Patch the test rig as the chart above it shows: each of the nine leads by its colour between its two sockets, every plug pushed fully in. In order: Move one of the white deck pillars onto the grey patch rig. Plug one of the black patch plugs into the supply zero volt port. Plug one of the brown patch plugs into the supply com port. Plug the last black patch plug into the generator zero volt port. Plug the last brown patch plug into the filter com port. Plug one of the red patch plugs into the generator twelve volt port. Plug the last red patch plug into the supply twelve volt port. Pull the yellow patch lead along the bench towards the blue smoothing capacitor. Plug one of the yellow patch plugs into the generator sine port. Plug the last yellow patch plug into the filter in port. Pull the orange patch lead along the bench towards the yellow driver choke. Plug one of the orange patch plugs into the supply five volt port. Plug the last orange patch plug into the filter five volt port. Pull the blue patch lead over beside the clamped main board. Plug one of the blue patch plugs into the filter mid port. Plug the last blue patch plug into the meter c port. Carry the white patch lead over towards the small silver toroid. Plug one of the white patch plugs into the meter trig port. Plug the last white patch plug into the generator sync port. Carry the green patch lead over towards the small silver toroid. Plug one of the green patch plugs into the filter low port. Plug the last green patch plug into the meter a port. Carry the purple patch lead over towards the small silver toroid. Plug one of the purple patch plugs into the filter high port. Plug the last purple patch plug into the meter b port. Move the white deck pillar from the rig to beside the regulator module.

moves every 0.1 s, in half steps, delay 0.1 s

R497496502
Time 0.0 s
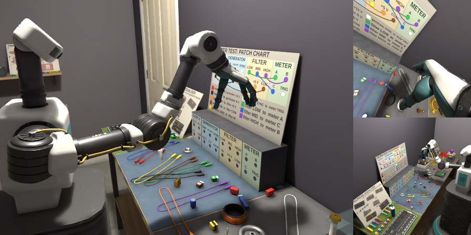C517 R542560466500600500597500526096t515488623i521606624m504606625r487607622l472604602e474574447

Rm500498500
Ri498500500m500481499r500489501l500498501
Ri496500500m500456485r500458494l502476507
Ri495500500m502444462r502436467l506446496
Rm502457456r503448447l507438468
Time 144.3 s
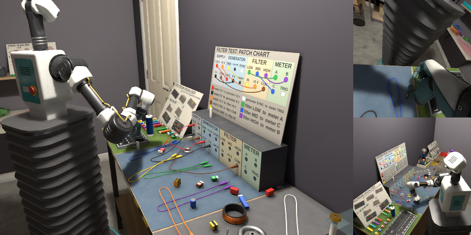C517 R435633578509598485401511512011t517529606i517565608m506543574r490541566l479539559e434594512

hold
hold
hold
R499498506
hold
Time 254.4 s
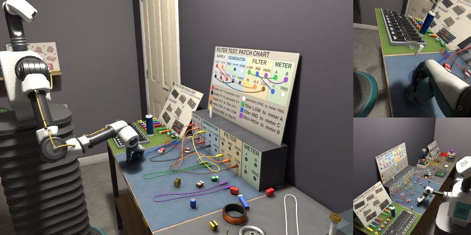C517 R434659564476597508532500595011t518529606i518565607m507544574r490540566l478539560e371609497

hold
Ri500495500
Ri500495500
R498500501t499502500i500495500
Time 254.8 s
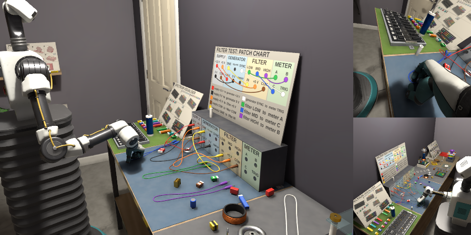C517 R434659564476597508532500595005t518532606i518560608m507544574r490540566l478539560e371609497

Rt499498500i500495500
R500502503i501495500
Ri501495500
Rt500499500i500499500
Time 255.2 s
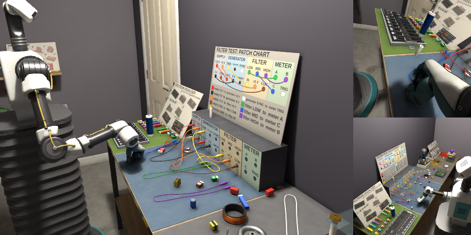C517 R434659564476597508532500595003t518531606i519554608m507544574r490540566l478539560e371609497

Rt500503500i500499499m500500499r500500499l501500499
Rt500504500i500499499m500500497r500500497l501500497
hold
Rt500503500i500498500m500500497r500500497
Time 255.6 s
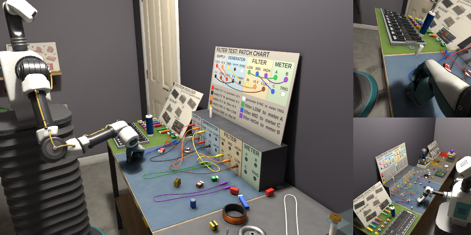C517 R434660564476597508532500595000t518534605i519552607m507544572r490540564l479539558e371609497

R500502503i500498500m500500497r500500497l500500498
Rt499502500m500500497l500501498
Rt499502500i500498500m500500497r500501498
Rr500501498l500501498
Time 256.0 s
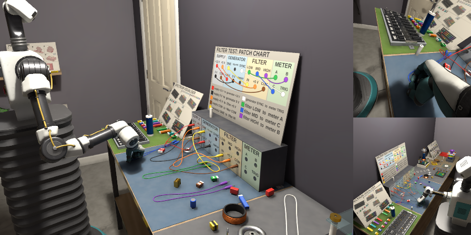C517 R434660564476597508532500595000t518536605i519550606m507544568r490540561l479539555e371609497

Rm500500498
Rt499502500r500501499l500501499
Rt500503500
hold
Ri501498500
hold
Ri500498499
